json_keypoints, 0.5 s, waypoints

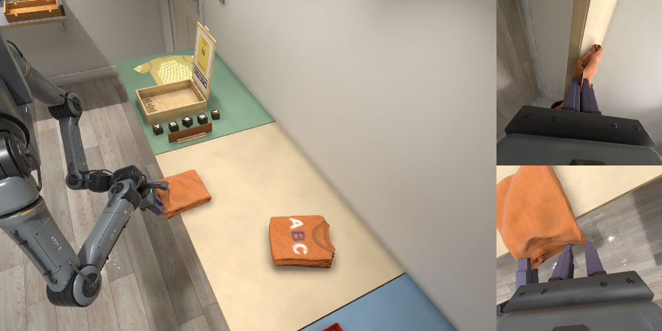R 352 -86 860, 35 -2 -94, -30 -95 -9, 25. L 379 51 824, 91 -30 -30, 31 -1 95, 7. Base. Camera 222 -883 1861, 38 59 -71, 87 -49 5
{"right": {"points": [310.0, -83.9, 972.5, 358.2, -64.3, 862.0, 344.9, -107.1, 857.8]}, "left": {"points": [269.8, 87.3, 859.5, 382.8, 51.3, 836.8, 374.5, 51.5, 811.1]}, "base": [0.0, 0.0, 0.000]}

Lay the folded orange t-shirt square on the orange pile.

{"right": {"points": [278.0, -91.8, 967.5, 346.9, -60.4, 870.0, 320.0, -108.7, 852.7]}, "left": {"points": [269.4, 87.3, 859.4, 382.2, 51.3, 836.2, 374.3, 51.6, 811.6]}, "base": [-0.1, 0.1, 0.000]}
